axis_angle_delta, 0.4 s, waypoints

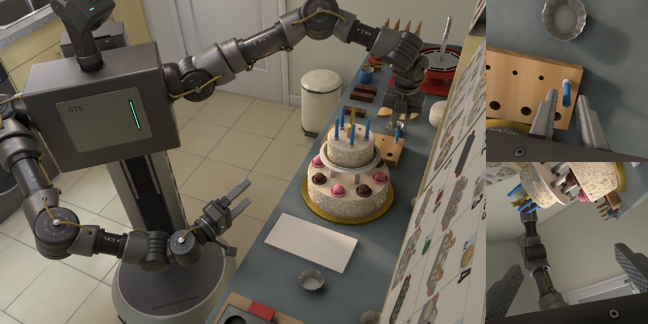R 364 321 961, -48 86 18, -36 0 -93, 110. L 209 840 935, 0 0 -100, 65 76 0, 23. Base. Camera 1135 226 1758, -74 10 -66, 22 97 -10

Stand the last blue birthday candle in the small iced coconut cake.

right position: 0.0 0.0 0.0
left position: 0.0 -0.1 -1.3; rotation: 0.73 -0.30 0.61 0.1
base: 0.0 0.0 0.0
